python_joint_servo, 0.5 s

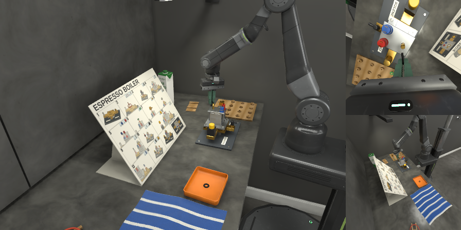R joints -3 31 95 0 54 -126, 501 -43 154, 0 0 -100, 78 63 0, 4. Torso joints 480. Base. Camera 86 998 664, 47 -75 -46, -86 -51 -4
arm.servo_j([-0.052, 0.537, 1.666, -0.003, 0.938, -2.200])
arm.gripper.move(0.004)
torso.move(0.480)
base.move(0.000, 0.000, 0.000)

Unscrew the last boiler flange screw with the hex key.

arm.servo_j([-0.051, 0.522, 1.670, -0.003, 0.941, -2.930])
arm.gripper.move(0.000)
